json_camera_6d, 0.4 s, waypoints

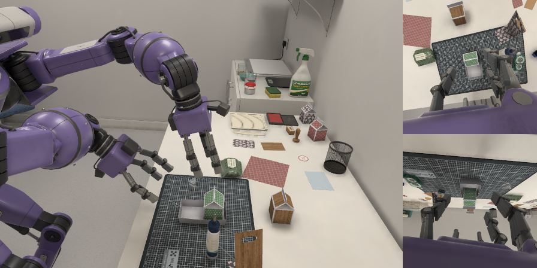R -124 142 803, 72 62 31, 15 -58 80, 90. L 18 69 757, 28 84 46, -6 49 -87, 74. Camera 638, 3 -87 -49
{"right": {"position": [-0.124, 0.142, 0.803], "rotation": [-0.673, 0.533, 0.513, 0.152, -0.580, 0.800], "gripper": 0.090}, "left": {"position": [0.018, 0.069, 0.757], "rotation": [0.960, -0.215, -0.182, -0.055, 0.490, -0.870], "gripper": 0.074}}

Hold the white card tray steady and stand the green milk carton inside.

{"done": true}
